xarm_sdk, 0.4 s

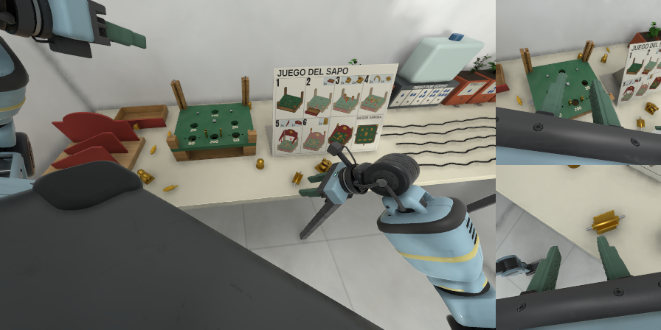R 497 -2 71, 11 57 -81, 98 -18 0, 49. L 412 414 405, 88 6 -47, 8 -100 2, 32. Base. Camera 181 36 504, 55 29 -78, 47 -88 0
right.set_servo_cartesian([496.8, -2.3, 71.4, 179.9, -35.7, 79.8])
right.set_gripper_position(381)
left.set_servo_cartesian([412.4, 413.5, 405.2, 178.2, -61.9, 5.9])
left.set_gripper_position(248)
base.move(0.0, 0.0, 0.0)

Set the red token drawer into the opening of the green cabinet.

right.set_servo_cartesian([496.6, -2.4, 71.0, 179.9, -35.7, 79.7])
left.set_servo_cartesian([441.3, 476.9, 332.6, 178.9, -55.3, 12.5])
base.move(0.1, 0.1, 0.0)
